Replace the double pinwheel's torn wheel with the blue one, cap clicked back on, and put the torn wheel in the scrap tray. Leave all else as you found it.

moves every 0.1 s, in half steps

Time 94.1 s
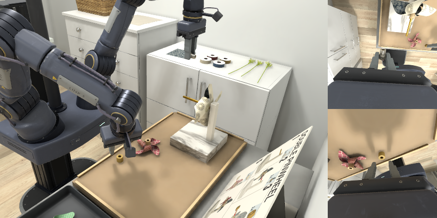C531 R466638407482591538410500456036e410544394 L524582470501600500439500421019e468535525

R502536502
R500540502
R500532502
R498518502
hold
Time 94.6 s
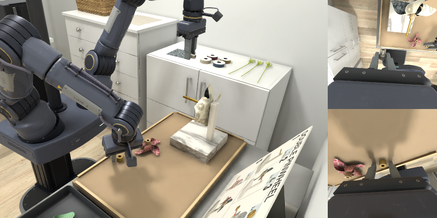C531 R467646408482591538410500456036e414547393 L524582470501600500439500421019e468535525

hold
hold
R500500500500500500464
hold
hold
R498498502
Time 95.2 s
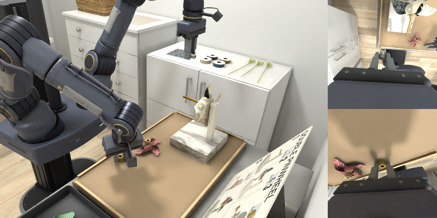C531 R467646408482591538410500456021e414547393 L524582470501600500439500421019e468535525

hold
hold
R498498500
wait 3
R502476504498500498500
R506454506494500496500
R521450518483496489500
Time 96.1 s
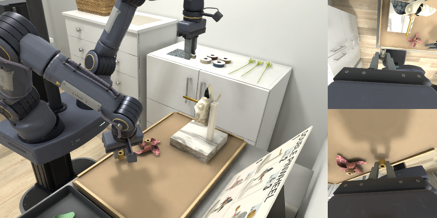C531 R468642408483592537410501456021e412545395 L524582470500600500439500421019e468535525

R532466527475492482500
R539474533472490476500
R542474531470492474500
R542472531468492473500
R542474531470492476500
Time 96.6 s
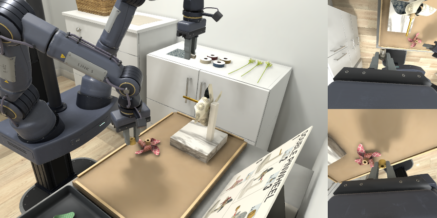C531 R477634416500599512414506449021e409538405 L524582471500600500439500421019e468535525

R541474533470490476500
R539474533470490476500
R539472533470492476500
R538472533470492476500
R537472535470490476500
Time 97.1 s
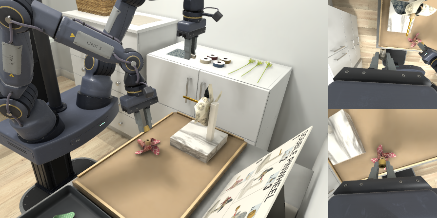C531 R488627424522597486421509440021e408533417 L524582471500600500439500421019e468535525

R537470535468490475500
R536470533470492476500
R533470535470492476500
R533470535470492476500
R533470537470490476500
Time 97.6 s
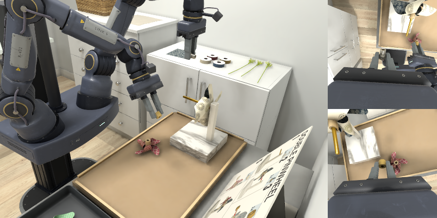C531 R498620434544582464428508431021e409531431 L524582471500600500439500421019e468535525

R533470537470490474500
R531468537470492474500
R531466539470492476500
R531466537470492476500
R533468535470490476500
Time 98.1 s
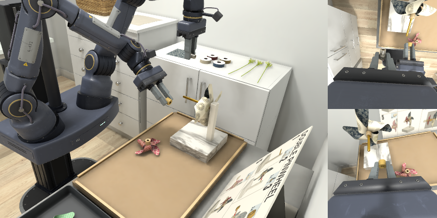C531 R507612443563558449435504424021e411532447 L524582471500600500439500421019e468535525

R534470531472492478500e518516552
R535478513479494484500e522516532
R531488492489498491500
R517496485
hold
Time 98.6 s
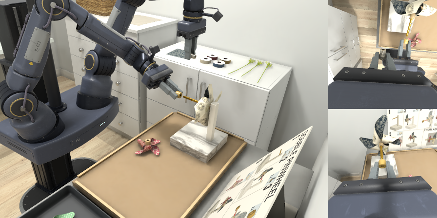C531 R515608446571542444439500421021e415536455 L524582471500600500439500421019e468535525

R498498500
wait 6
R496498500
hold
hold
hold
R504498494500498500500
R511500489
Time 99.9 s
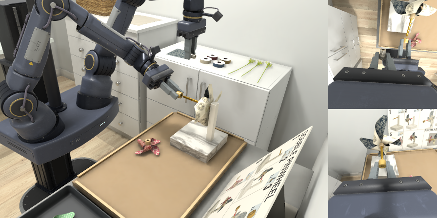C531 R516608445572542445439500421021e415536454 L524582471500600500439500421019e468535525

R515500483
R520500481
R528498474
R537498467
R539500465
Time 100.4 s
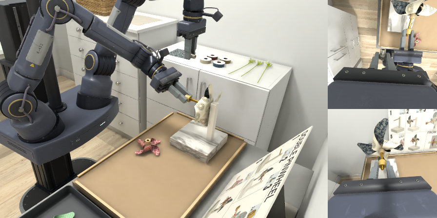C531 R524608439572543445439500421021e419537452 L524582471501600500439500421019e468535525

R535498469
R526498476
R519498483
R509498491
hold
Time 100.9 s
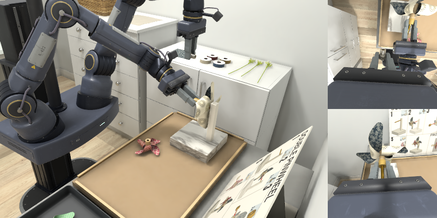C531 R529608435572543445439500421021e424540450 L524582471500600500439500421019e468535525

hold
hold
R496498500500500498515
hold
hold
hold
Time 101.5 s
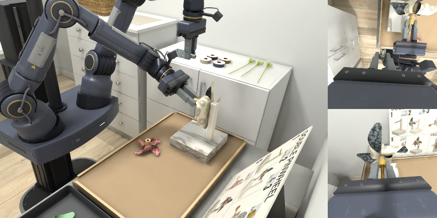C531 R529608435572542445439500420021e424540451 L524582471500600500439500421019e468535525

hold
hold
R487498509
R470498524502500502500
R449500538508502507500
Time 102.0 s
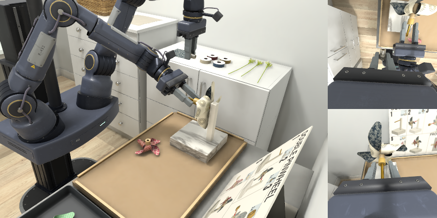C531 R527608437572543445439500420036e422539451 L524582471500600500439500421019e468535525

R432502549517504515500
R430508547522506522500
R437510537526506524500
R451516512528508524500
R465518483530508526500
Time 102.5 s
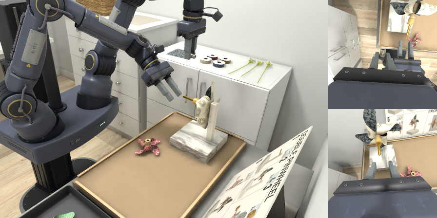C531 R511610446560564453435504424036e414534445 L524582471500600500439500421019e468535525

R479522462528506526500
R483524457528506526500
R481524460530506526500
R479522466530506524500
R476522472528506524500
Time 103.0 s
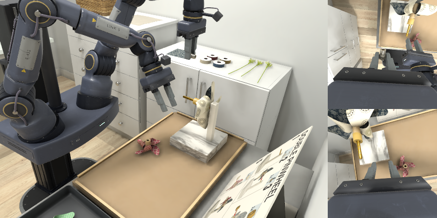C531 R507616437540586469430507429036e416534430 L524582471500600500439500421019e468535525

R474522476528508526500
R474520478528508526500
R474520480530506526500
R473520482530506526500
R471518482528508526500
